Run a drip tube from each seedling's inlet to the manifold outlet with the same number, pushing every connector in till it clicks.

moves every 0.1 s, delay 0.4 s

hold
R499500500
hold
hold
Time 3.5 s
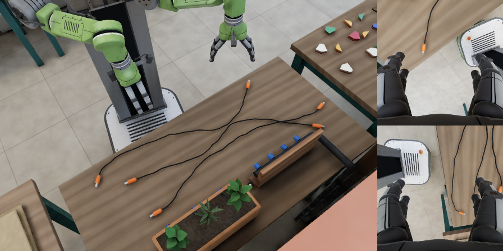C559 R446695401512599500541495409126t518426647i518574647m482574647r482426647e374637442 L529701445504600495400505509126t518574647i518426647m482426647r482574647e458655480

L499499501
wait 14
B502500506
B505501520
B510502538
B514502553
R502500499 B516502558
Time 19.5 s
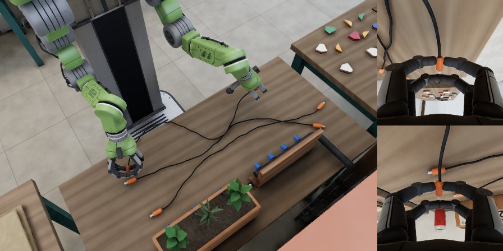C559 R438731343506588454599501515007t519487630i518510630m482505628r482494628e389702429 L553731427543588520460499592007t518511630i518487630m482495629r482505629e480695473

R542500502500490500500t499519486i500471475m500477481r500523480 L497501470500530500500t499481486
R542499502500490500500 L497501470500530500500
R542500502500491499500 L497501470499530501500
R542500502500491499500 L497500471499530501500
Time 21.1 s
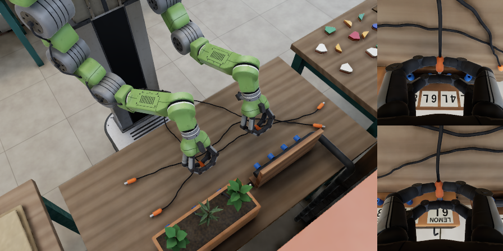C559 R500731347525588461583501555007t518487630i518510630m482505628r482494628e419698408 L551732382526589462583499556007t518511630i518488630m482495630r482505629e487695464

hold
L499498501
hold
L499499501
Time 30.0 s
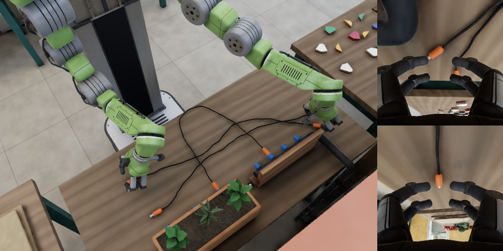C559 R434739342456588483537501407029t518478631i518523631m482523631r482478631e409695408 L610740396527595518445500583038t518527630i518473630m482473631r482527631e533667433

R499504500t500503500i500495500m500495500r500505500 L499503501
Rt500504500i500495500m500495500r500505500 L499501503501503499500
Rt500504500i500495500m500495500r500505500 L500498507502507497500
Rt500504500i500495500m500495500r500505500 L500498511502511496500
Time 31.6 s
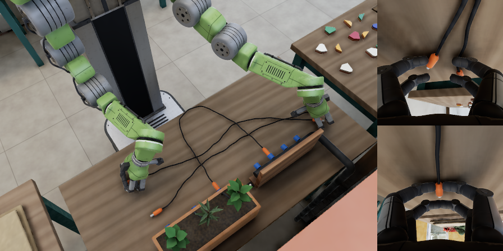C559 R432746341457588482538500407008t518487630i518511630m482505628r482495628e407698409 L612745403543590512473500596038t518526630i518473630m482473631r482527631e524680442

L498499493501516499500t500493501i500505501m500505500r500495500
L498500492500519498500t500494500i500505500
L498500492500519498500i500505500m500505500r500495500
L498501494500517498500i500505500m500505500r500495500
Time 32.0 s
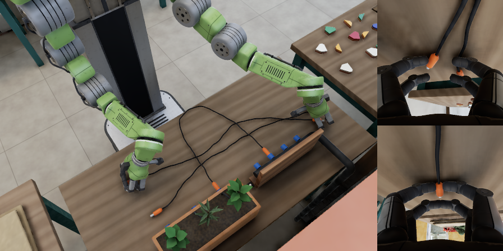C559 R432746341457588482538500407008t518487630i518511630m482505628r482495629e407698409 L612745403543590511475500597037t518526630i518473630m482473631r482527631e524681442

L499501496500515499500i500505500m500505500r500495500
L499500498499509499500t500499500i500505500m500505500r500495500
Lt500498501i500505500m500505500r500495500
Lt500497501i500505500m500505500r500495500
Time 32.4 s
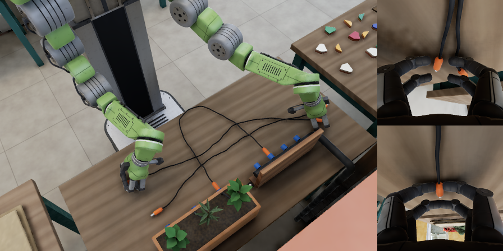C559 R432746341457588482538499407008t518487630i518511630m482505628r482495629e407698409 L612745399546589500502499600027t518521630i518478631m482478631r482522631e521684445

L500500500500500500500t500496500i500505500m500505500r500495500
Lt500496500i500505500m500505500r500495500
Lt500496500i500505500m500505500r500495500
L499500500t500496500i500505500m500505500r500495500
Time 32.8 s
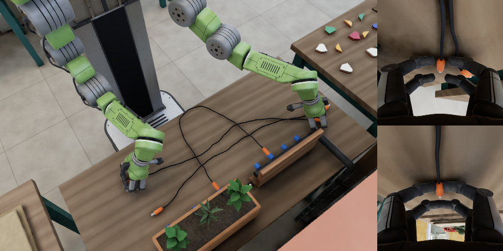C559 R432746341457588482538499407008t518487630i518511630m482505628r482495629e407698409 L612745398547588494513500599020t518519630i518483631m482484631r482516631e520685447

Lt500495500i500505500m500505500r500495500
Lt501500500i500500499m500506500r500495500
Lt500501500i500499500m500506500r500495500
Lm500506499r500495499
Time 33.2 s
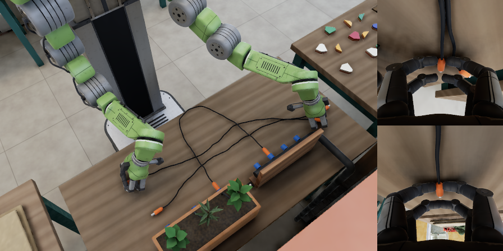C559 R432746341457588482538500408008t518487630i518511630m482505628r482495629e407698409 L612745398547588494513500599011t518516631i518489631m482490631r482510631e520685447

Lm500506499r500494499
Lt500496499i500504498m500506496r500494496
Lt500495498i500506497m500508494r500493495
Lt500495498i500506497m500508494r500492495
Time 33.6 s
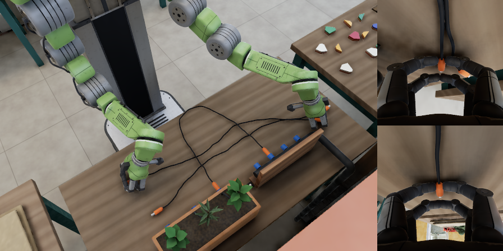C559 R432746341457588482538500408008t518487630i518511630m482505628r482495629e407698409 L612745398547588494513500599010t519515630i518489631m482494632r482507632e520685447

R499500500 L499499500t500495498i500506497m500508495r500492495
R499498500i499469475 L498497501i500507497m500509495r500491495
R500495500 L497495502t500494497i500508496m500510494
R502488499500496500500t501518487i499471477m500476481r500524480 L495489504500502500500t500494497i500509495r500489494
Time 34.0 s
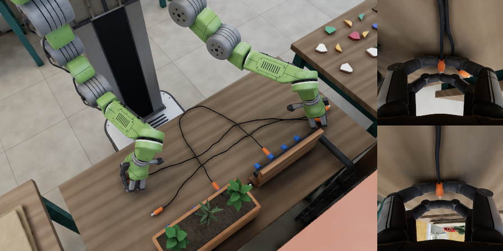C559 R432746341457588482538500408008t518487630i518511630m482505628r482495629e407698409 L612746398547588494513500599008t518514630i518490630m482495632r482506632e520685447

R504481498500490500500t501515490i499475483m500480486r500520486 L492483505500505500500t500493497i500510494m500512493r500488493
R509477496500482500500t501511493i499481488m500485491r500515491 L488480506500509500500t500492496i500511493m500512492
R514476493500475500500t500510494i499483490m500487493r500513492 L484479507500512500500i500512493m500513492r500487492
R520479491500471500500i499483490 L480480506500513500500t500491495i500513492m500514491r500486491
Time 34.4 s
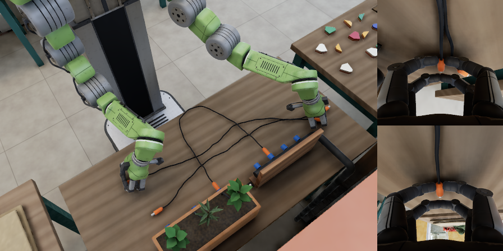C559 R433744341457588482539500408008t518487630i518511631m482505628r482495629e407698409 L612744399547588494513500599008t518513630i518490631m482495632r482506631e519686447

R525483490500471500500t499511493i499481488m500485490r500515490 L477483503500514500500i500514492m500515490r500485491
R528488490500471500500t500514491i499478485m500482488r500518487 L475487501500515500500t500490494i500515491r500485490
R530492490500470500500t500516490i499476482m500480485r500521484 L473490501500514500500m500516489r500484490
R531495491500470500500t500518488i499473479m500477482r500523481 L471493500500514500500t500489494i500516490m500517489r500483489
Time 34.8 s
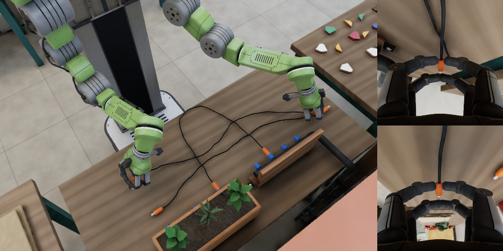C559 R438735338464588470564500423007t519487630i518511631m482505629r482495629e407698410 L606736401545588487527500596007t518513631i518490631m482495632r482506631e515688452

R531497491500470499500t499519486i499471476m500475479r500525478 L470495498500514500500t500489493i500517489m500518488r500483488
R531500491500470499500t500520485i499469474m500474477r500527476 L470497497500514500500t500488493i500518489r500482488
R531500491499470500500i499469474 L470499496500514501500t500488492i500519487m500519486r500482487
R530501490499470500500i499469474 L472501491500515501500m500520486r500481487
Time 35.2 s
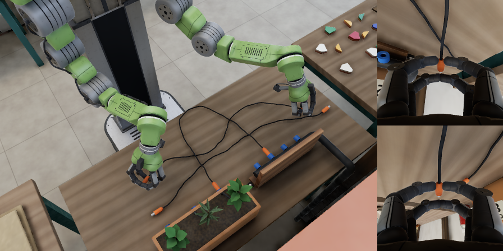C559 R451730334480588457591500458007t519487630i518511631m482505629r482495629e409699410 L595731401542588478547500588007t518513631i518490631m482495631r482505631e507691457

R530502489500471499500i499470475 L475504487500514500500t500487491i500520486m500520485r500480486
R528505488500471499500 L483505481500514500500
R527507487500470500500 L494507477500514500500t500489493i500517489m500517488r500483489
R521507486500474500500 L502507478500512500500
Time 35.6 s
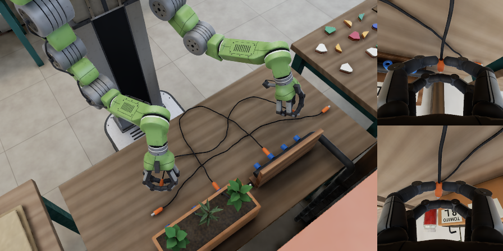C559 R466730330500588453600501501007t520487630i518510630m482505629r482495629e411700408 L582730399536588470565500576007t518513631i518490631m482495631r482505631e499693461

R515507486500481499500 L506507482500509501500t501488492i500519487m500519486r500481487
R509506490500489499500 L505504488499506500500t501486490i500522484m500522483r500478484
R505504494 L503501494499502500500t500484489i500524482m500524481r500477482
R501502498500499500500t498519488i500473479m500476481r500524480 L501500498t499486491i500521485m500521484r500479485
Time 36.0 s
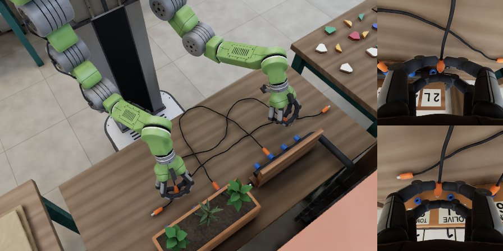C559 R479733325520588457590501543007t521487630i518510630m482505629r482495629e414699404 L577733389529588463579499561007t518513631i518489631m482495631r482505631e498694460

R499500500t498515491i500477484m500480486r500520485 L500499499t499489493i500517489m500517488r500483489
Rt498512493i500482488m500485490r500515490
Rt499510494i500484490m500487492r500513492
hold
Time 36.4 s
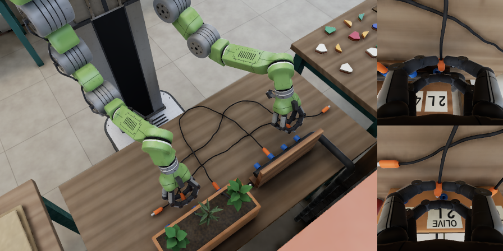C559 R484735321526588461583500555007t521487630i518510630m482505629r482495629e416699400 L579735385526588461583500555007t519513631i518490631m482495631r482505631e503692457

hold
L500499501
hold
hold
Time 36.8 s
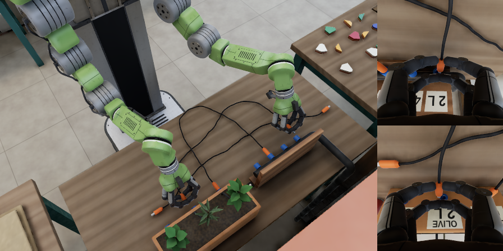C559 R484735321526588461583500555007t518487631i518510631m482505629r482495629e416699400 L579735384526588461583500555007t518513631i518490631m482495631r482505631e503692456

R501500500 L499500500
R503501500500499500500 L498501499
R505502501 L497501498
R506503500500499499500 L497501497
R505502499500499499500 L497501498
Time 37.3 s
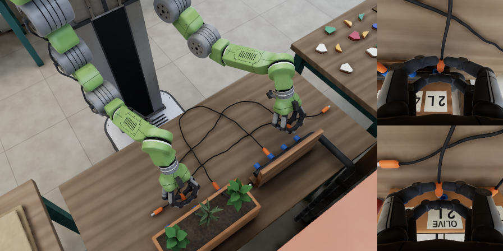C559 R483735321526588461583500555007t518487631i518510631m482505629r482495630e416699400 L579735384526588461583500555007t518513631i518490631m482495631r482505631e503692457

R504501498 L498501498
R503500498 L499500498
R502500497 L501500497
R502500496 L502500496
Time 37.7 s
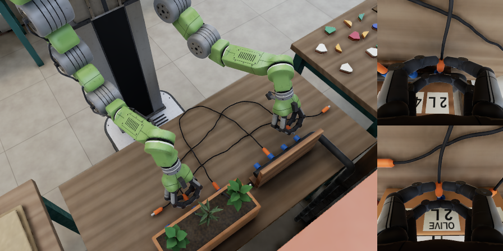C559 R486736321527588461583500556007t518487631i518510631m482505629r482495630e417698400 L579736383526588461583500555007t518513631i518490631m482495631r482505631e503692456

R502500496 L502500495
R502499496 L501499495
R502497495 L501497495
R503496494499500499500t500512493i501482488m500486491r500514490 L502496494t501487491i499519487m500520485r500481486
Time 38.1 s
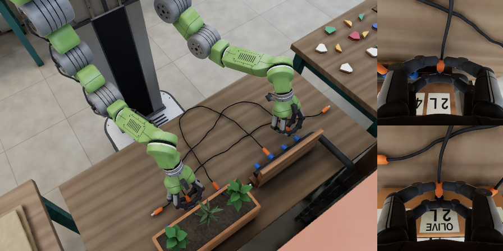C559 R487737320527588461582500557007t518487631i518510631m482505629r482495630e418698398 L579737382526588461583500556007t518513631i518490631m482495631r482505631e503692456

R503495493498500499500t500514491i500479485m500483488r500517487 L503496492499500499500t501485489i499522484m500523482r500478483
R504496491497500499500t500516489i500477482m500480485r500520484 L505496490t500483487i499525481m500525479r500475480
R506495489497500498500t500517488i500474480m500478483r500522482 L508495489t500481486i499527478m500527476r500473477
R508495487497500497500t500519486i500471477m500476480r500525479 L509495487499500498500t499480485i499529476m500530473r500471474
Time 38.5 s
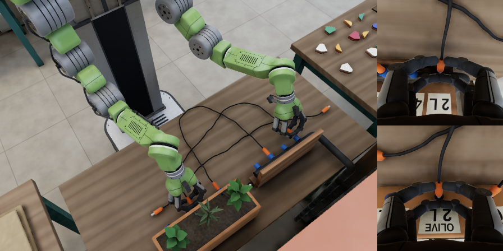C559 R489737318527588462582500557007t518487631i518510631m482505629r482495630e419697397 L580737381526588461583500556007t518513631i518490631m482495631r482505631e505692454

R509494485t500521484i500469474m500474477r500527476 L509495486498500498500t500479485i500530474m500530472r500470473
R507496487498500498500 L508494487
R507495489i500469475
R504496494t499520485 L504495493
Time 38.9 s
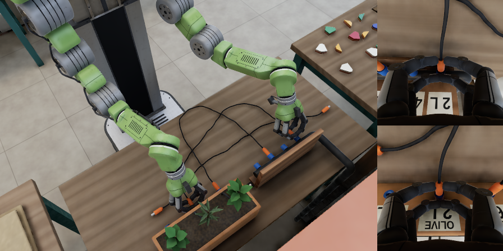C559 R489736317528587459582500557007t519487630i518511631m482505629r482495629e420697396 L580736379526588461583500556006t519512630i518490631m482495631r482505631e506691452

R500498499 L501496499
R500498499 L500497500
hold
R500498498
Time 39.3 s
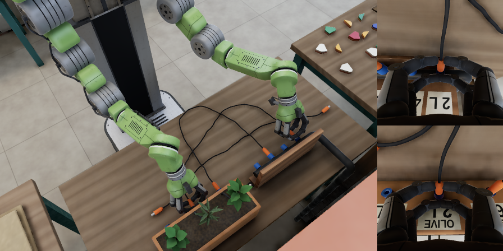C559 R490736316529586458582500558007t520487630i518511630m482505629r482495629e420697396 L581737378526588460583501556006t519512630i518490631m482496631r482505631e507691452

hold
Rt499516489i500475482m500479484r500521483 Lt499484489i500525482m500525480r500476481
R500499499t500506497i500490495m500492495r500508495 L500498499t500494497i500510495m500510495r500490495
Rt500499500i500499500m500499500r500501500 L500499500t500501500i500500501m500501500r500499500
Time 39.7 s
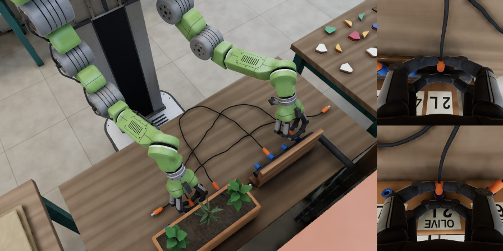C559 R490736316530586458582500557007t520487630i518511631m482505629r482495629e419697397 L581737378527587459583500556006t519512630i518490631m482496631r482505631e506691453

R500499499t500499500i500501500m500501500r500499500 L500499500t500501500i500499500m500499500r500501500
Rt500498500i500502500m500502500r500499500 Lt500502500i500498500m500499500r500501500
R499499500t500498499i500502499m500502499r500498499 L500500500t500502500i500497500m500498499r500501499
Rt500494500i500505500m500506500r500493500 L499498501t500506500i500494500m500494499r500506499
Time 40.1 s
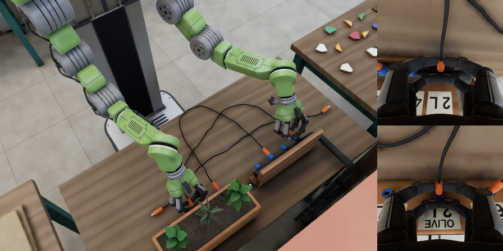C559 R490736316530585458582500557007t519487630i518511631m482505629r482495629e419698397 L581737378527587459583500556006t519512630i518490631m482496631r482505631e505692453

R498497502t500489500i500512499m500514500r500485500 L498496503t500512500i500487500m500485499r500514499
R497495504t499487501i500513500m500517501r500482501 L497494505t500516501i500484500m500481500r500518500
R495493507t499492501 L497490510500495500500t500510501i500490500m500485500
R494490508500501500500t499498500 L498486514500489500500t500502501
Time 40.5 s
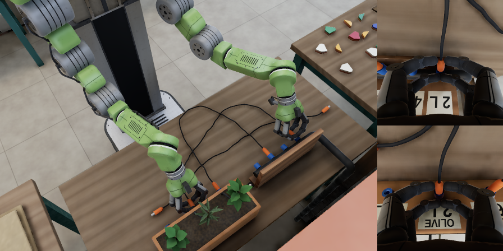C559 R490736316530585457582500557012t519485630i518513631m482508630r482493630e419698397 L581736378527587459583500556010t519514630i518488631m482494632r482508632e505692453

R492489509500507500500t500501500 L505485518500483500500
R489488508500513500500 L514488520501479500500t500498499r500501499
R485489507501521501500t500501500m500501500r500499500 L521492520501477500500
R482491505502527501500 L524495518500476500500
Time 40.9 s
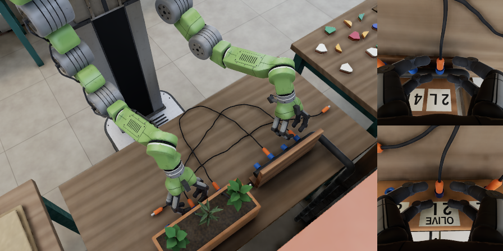C559 R489734317530585457582500557037t519472631i518525631m482523630r482477631e418698399 L580734380528587460582500558039t519529631i518474631m482477631r482523631e504692455

R480494502501530500500 L525498516500475500500
R478495499501531500500 L525499516500475500500
R478498498501531500500 L526500515501476500500
R478500496501531500500 L526501515501476500500
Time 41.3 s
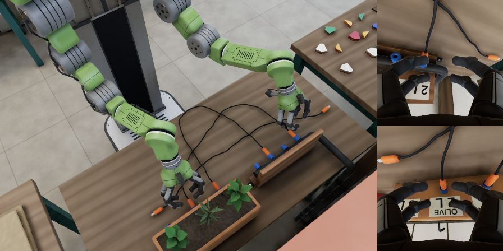C559 R484729321521586453591500541038t519473631i518527631m482526630r482474631e417698401 L585729389538587470561500579037t519527631i518474631m482474631r482526631e503692456

R478503496502531500500e511495488 L525502514500476500500
R478503495502531500500e508499491 L525503514500476500500e518483488
R479505496501531500500e510492486 L525503514500476500500e511486493
R481507496501531500500e507492492 L525503513500476499500e522481486
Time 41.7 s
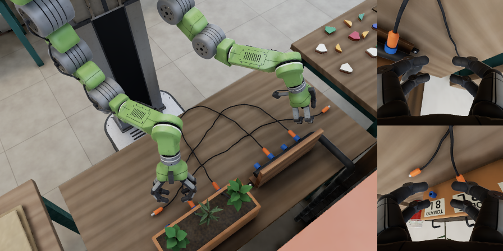C559 R475728320499586450600499496037t518473631i518527631m482526630r482473631e420696401 L597729397546588486529500596037t519527631i518474631m482474631r482526630e509689452

R483511497501531499500e510488483 L524508512501476500500e514489490
R485512496501530499500e507492489 L523508511500476500500e527479483
R489511497501524499500e508489484 L519509509500476501500
R493510498501517500500e507489487 L514507507500477500500
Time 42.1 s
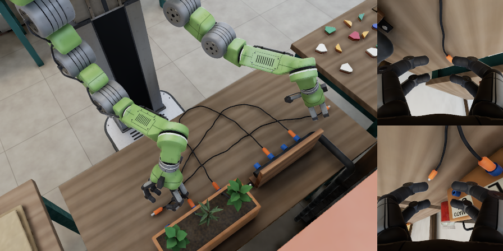C559 R465730318477587457588500452037t518473631i518527631m482526630r482473631e424693396 L608731403548588503493500600037t519527631i518474631m482474631r482526630e517684448

R495507499500509500500 L508505506500481500500
R496504500500503499500 L503502504500487500500
L501498502499493499500
hold
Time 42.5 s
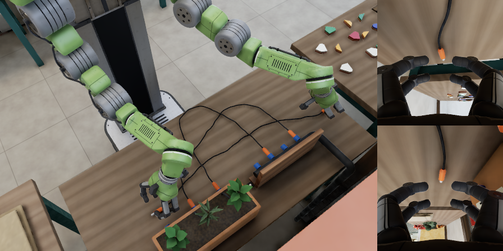C559 R459735317463588471561500421037t518473631i518527631m482526630r482473631e428689389 L618735409543588520458500591037t519527631i518474631m482474631r482526630e528675441

L498499501
hold
R500501500t500503500i500497500m500497500r500503500 Lt500497500i500503499m500503499r500498500
R499504499t500505500i500495500m500495500r500505500 L500502501t500495500i500505499m500505499r500495500
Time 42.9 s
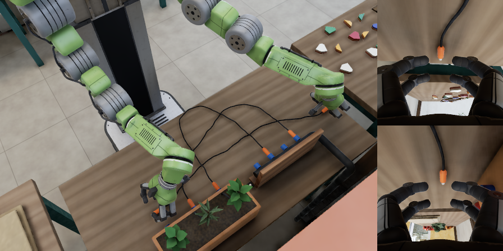C559 R457737316461588475554500416037t518473631i518527631m482526630r482473631e428688388 L621737411538588529440500580037t519527631i518474631m482474631r482526630e535668437

R498507499i500495500r500505500 L501507502i500505500m500505500
R497512499t500503500i500495500m500495500r500505500 L501512503500500501500t500497500i500505500m500505500r500495500
R498515498500500501500t500502500i500495500m500495500r500505500 L502514503t500498500i500505500m500505500r500495500
R498514498t500502500i500495500m500495500r500505500 L501513503t500498500i500505500m500505500r500495500
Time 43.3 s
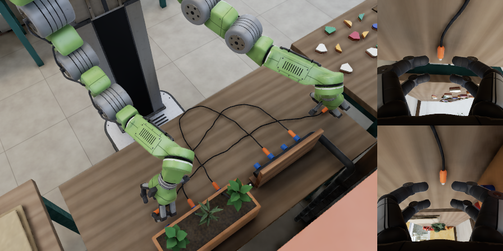C559 R457737316461588475554500416036t518474631i518527631m482526630r482474631e428688388 L621737411538588528440500580037t519526631i518474631m482474631r482526630e534668437

R499511499t500503500i500495500m500495500r500505500 L500510502t500497500i500505500m500505500r500495500
R498507500t500503500i500495500m500495500r500505500 L499506501t500497500i500505500m500505500r500495500
R499504500t500504500i500495500m500495500r500505500 L498502501500501500500t500496500i500505500m500505500r500495500
R499502500t500504500i500501500m500495500r500505500 Lt500496500i500505500m500505500r500495500
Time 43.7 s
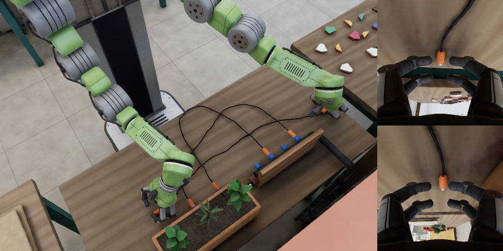C559 R457742315460588475554500416026t518479631i518520631m482520630r482480631e428689387 L622742412537588529440499580026t519522631i518480630m482480630r482520630e537666436

R500502499t500504500m500495500r500505500 L497501502t500496500i500504500m500505500r500495500
Rt500504500m500495500r500505500 Lt500496500i500504500m500505500r500495500
Rt500503500m500495500r500505500 Lt500501500i500499500m500505500r500495500
R499501500t500504501m500495500r500505500 Lm500505500r500495500
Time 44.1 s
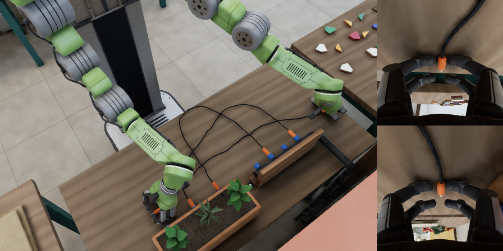C559 R457746315460588475554500416017t518482631i518515630m482514630r482485631e429689387 L623746412537588528440499580016t519518630i518486630m482486630r482514630e540663435

Rm500495500r500505500 Lm500505500r500495500
R499501500t500502498i500494498m500495496r500506496 Lt500492497i500511495m500510493r500490493
Rt500509493i500481490m500484487r500517487 Lt500484492i500522486m500520483r500480483
Rt500516487i500472480m500475477r500525476 L497499501t500479487i500529478m500527474r500473475
